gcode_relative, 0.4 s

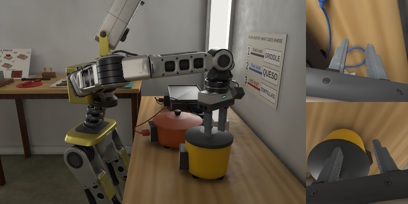R 536 -308 206, 1 -1 -100, -60 -80 0, 51. L 550 437 90, -10 3 -100, 94 -33 -10, 30. Base. Camera 552 -1026 504, -27 92 -29, 96 28 -1

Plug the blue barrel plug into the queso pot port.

T2 G91 G1 X-37.0 Y75.6 Z-16.5 A0.7 B1.9 C7.1 S29.6
